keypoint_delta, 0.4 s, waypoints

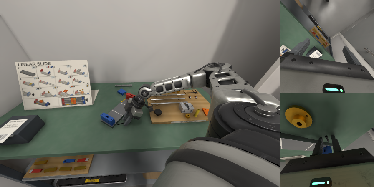R -82 427 330, -51 84 -18, 32 0 -95, 28. L -451 144 12, 0 100 0, -73 0 -68, 110. Base. Head -43 36. Camera 445, 0 59 81, 100 0 0

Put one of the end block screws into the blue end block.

R500501500509500475491501527 L500500500 B500500500
